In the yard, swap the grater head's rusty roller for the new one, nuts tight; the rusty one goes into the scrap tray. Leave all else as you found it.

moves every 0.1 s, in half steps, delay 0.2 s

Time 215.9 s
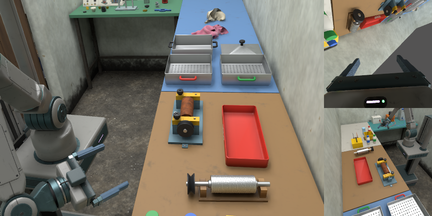C533 R465634390577506563443461573110e394562401

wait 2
R502502502
R505504505500498502500
R507506507501496506500
R512508511501494508500
R514510514501494508500e522500501
R516514516501494510500e527500502
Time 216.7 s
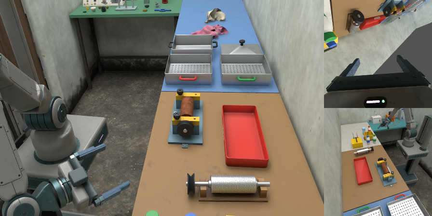C533 R466635390576508564443460572110e395562401

R519516520502492512500e529500502
R521518523502490514500e531500502
R524520527502488516500e533500503
R524522529501488518500e535500507
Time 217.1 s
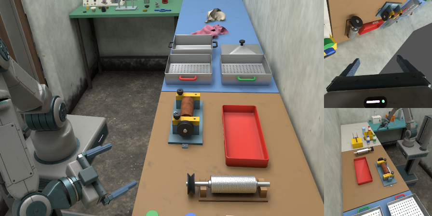C533 R470638394572512568443455568110e400562401

R525522531501488518500e540500509
R527524535499488520500e542498510
R528526539499486522500e546500514
R528528541497484523500e549500517
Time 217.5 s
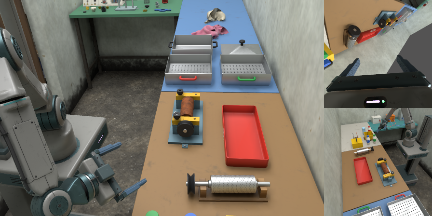C533 R475642400563520575443447563110e408562402

R526528543497484523500e549500521
R526528545495486525500e550498523
R527530547493486525500e551498529
R527530549491484525500e551500533
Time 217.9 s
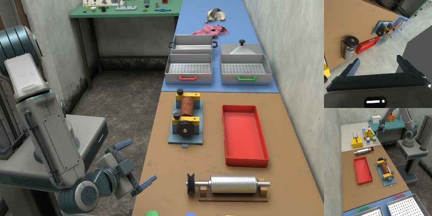C533 R481648409550531581446438557110e418562406

R525530549489484526500e550500537
R523528551487484526500e548498542
R521528552487486526500e549498546
R522526554485486526500e547498550
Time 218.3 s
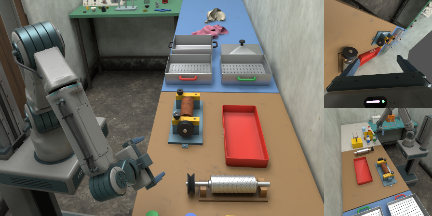C533 R486655419533544584452431555110e429562413

R520526554483486525500e544498552
R520524554481486523500e540498557
R517524552479486521500e537498561
R517520552478486519500e533498564
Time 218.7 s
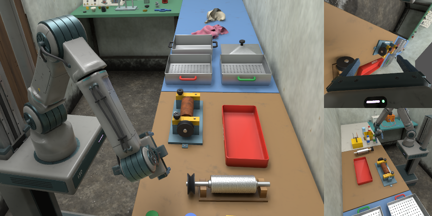C533 R491661431514557581460429558110e440562423

R517518552478488517500e527498565
R517516552476488515500e522498568
R515514552476488514500e518498570
R516510554475488510500e514498571
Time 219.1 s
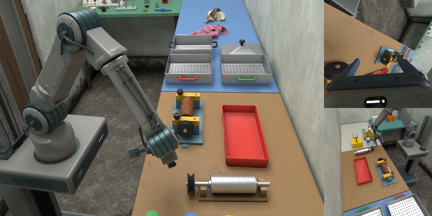C533 R495666442496570571464433565110e447561437

R518508554475490508500e508496570
R515506552475490506500e503498568
R515504552474492504500e499498567
R513502553476492501500e493498568
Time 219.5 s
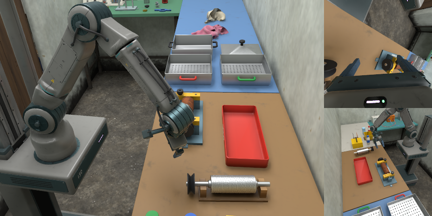C533 R498668454484582555463443574110e450561452

R514498555476492501500e491498564
R513496553478492499500e487498562
R513494553479492497500e482498559
R511494553481494495500e479498555
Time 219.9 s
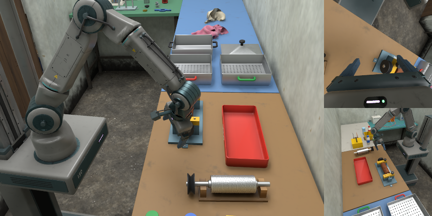C533 R501669465479590538459457581110e449560467

R511492553481494493500e477498552
R509490551483494492500e475498550
R507488551485494492500e474498546
R507486550487494492500e474498542
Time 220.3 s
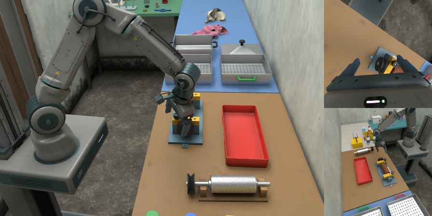C533 R504668477481596523454471584110e445560479

R507486548486496490500e473498536
R504488544488496489500e472498534
R504486542491496491500e474498530
R502486540493496491500e475498526
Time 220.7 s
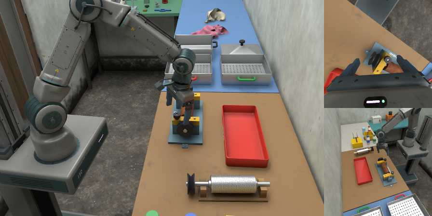C533 R505665487487599511449484584110e439560488

R501488536493496491500e477498523
R500488532495498493500e479500521
R500490530495498493500
R500490526495498495500
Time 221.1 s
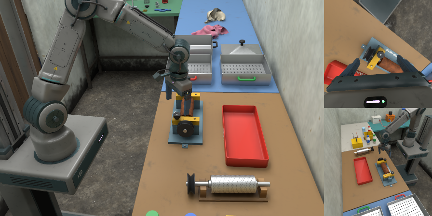C533 R506662496494600504445493583110e433559494

R499492522497498494500
R500494516497498496500
R500494512
R499496508500500498500
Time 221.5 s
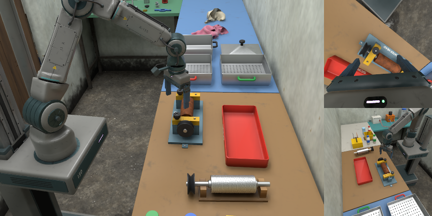C533 R506660502498600501444498583110e430559497

hold
hold
hold
R499516492500516500460
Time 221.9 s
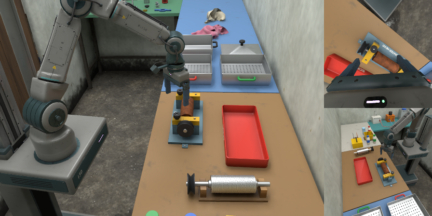C533 R506659504500600500444500583110e428559498

R498534484500534500460
R497548480500546500460
R497554480500548500472
R498552484500534500500
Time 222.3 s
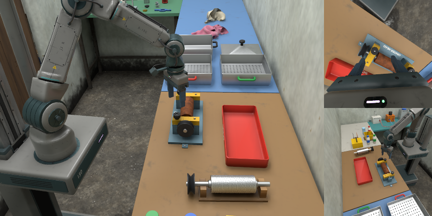C533 R505663502500600500454500589070e429560499

R499546490500516500500
R499536496500506498500
R500526500e508512513
R500514500500500500500e506510511
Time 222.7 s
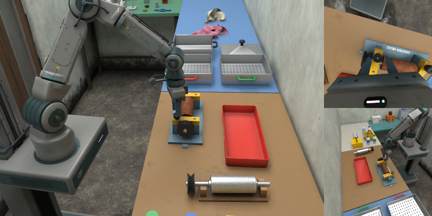C533 R505674499500600500478500598042e433564503

hold
hold
hold
hold
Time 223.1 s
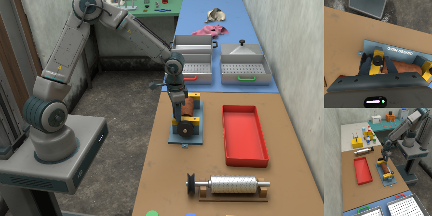C533 R505678499500600500479500598042e435566505

R500500500500500500460
R500500498500500500460
R500500500500500500472
hold
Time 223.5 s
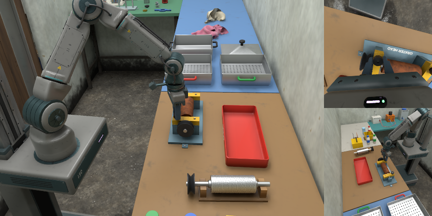C533 R505677499500600500479500598028e435566505

R500500500500492500500
R500500500500454500500
R500500500498414500500
R500500500498396500500
R500500500498392500500
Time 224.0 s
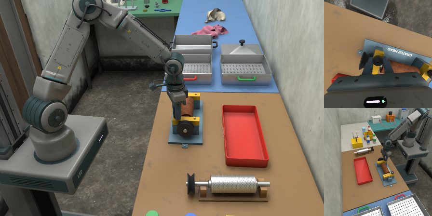C533 R505677499500600500466500594027e435565503

R500500498498392500500
R500500498498392500500
R500500498498394500500
R500500498498394500500
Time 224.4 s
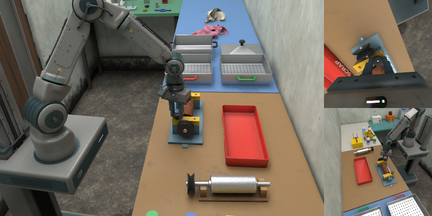C533 R505677499500600501409500541027e438562495

R500500500498392498500
R500500500498392498500
R500500498498394498500
R500500498498394498500
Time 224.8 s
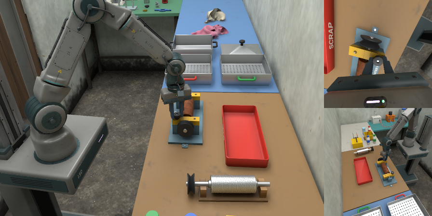C533 R505677499499600501407500462028e440560488

R500500498498394498500
R500500498498394498500
R500500498498392498500
R500500498498392498500
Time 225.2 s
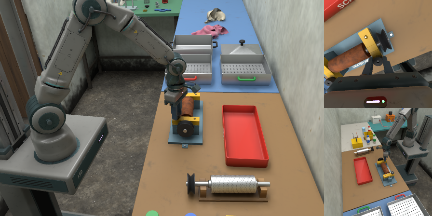C533 R505677499499600501463500407027e443559481

R498500498498394498500
R498500498498394498500
R498500498498394498500
R500500498498394498500e505500481
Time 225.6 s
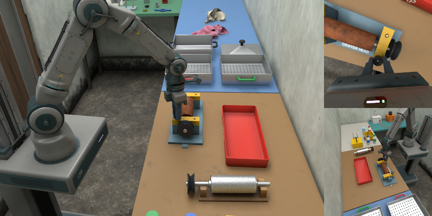C533 R505677499499600501541501409027e445559475

R500500498498392498500
R500500498498392498500
R500502498500394498500
R500502498500394498500
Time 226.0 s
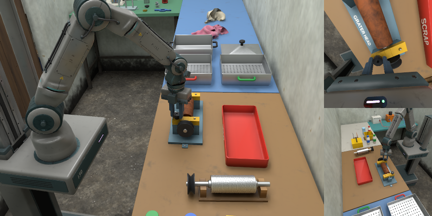C533 R505677499499600500594501467027e447560470

R500502498499394496500
R500502498499394496500
R500502498500392498500
R500502498500392498500
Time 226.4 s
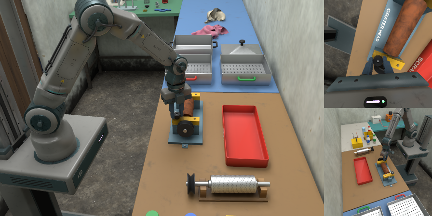C533 R505677499499600500589501545027e450561463

R500502498500394498500
R500502498500394498500
R498502498500394498500
R498502498500400498500
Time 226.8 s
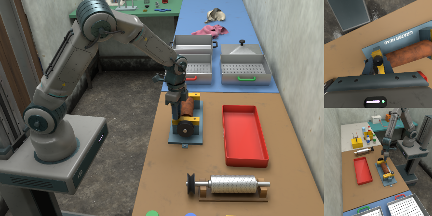C533 R505677499499600500529500596027e452563456

R500502498500438498500
R500502498500478500500
hold
hold
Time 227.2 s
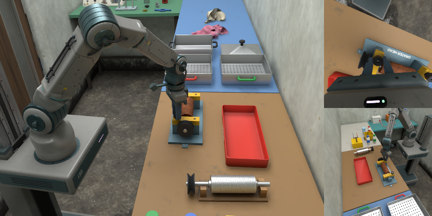C533 R505677499500600500464500593027e455565450

R500502498500502498511
hold
R498502500500500500500
hold
